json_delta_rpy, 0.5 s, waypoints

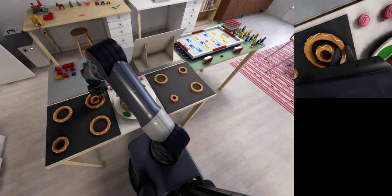R 541 233 23, -1 0 -100, 0 -100 0, 18. Base. Camera 5 126 694, 50 -22 -84, -40 -92 0

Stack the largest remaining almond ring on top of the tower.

{"arm": {"position": {"x": -0.5, "y": -0.1, "z": 0.1}, "rotation": {"roll": -0.3, "pitch": 0.0, "yaw": 0.2}, "grip": 0.10}, "base": {"forward": 0.1, "left": 0.1, "turn_left": 0.0}}
